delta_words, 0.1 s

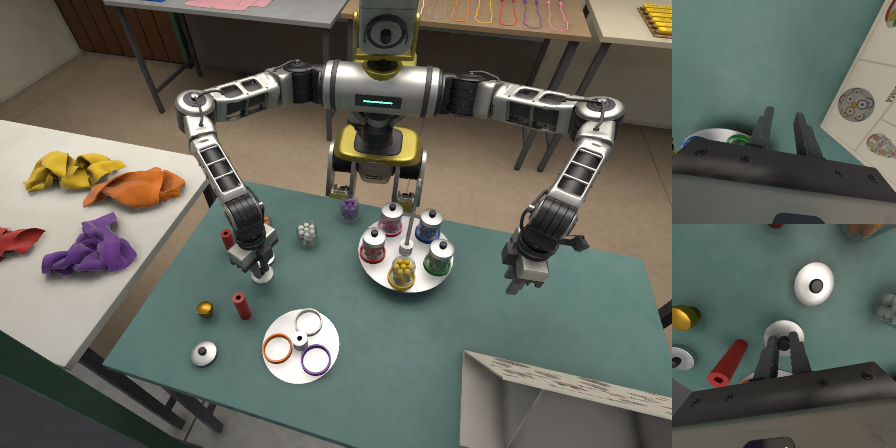R -197 767 510, 0 100 0, 59 0 81, 16. L 368 700 429, 0 100 0, -20 0 -98, 29. Base. Camera 832, -1 76 65, 100 2 0

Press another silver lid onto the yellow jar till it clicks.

R right 42 up 30 near 2 tipaway 0 close 7 L right 0 B500500500
